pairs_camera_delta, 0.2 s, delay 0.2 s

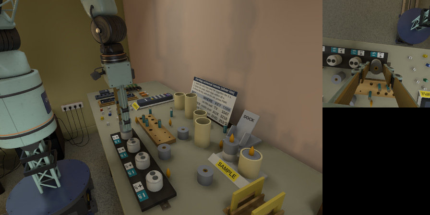R -147 56 720, 6 90 42, -41 -36 83, 54. Base. Camera 430, -6 -91 -42

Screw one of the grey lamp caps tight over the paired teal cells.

rotation rx=+0.0 ry=-0.1 rz=-0.1 grip=-12 | base forward=+0 left=+0 turn_left=+0.0
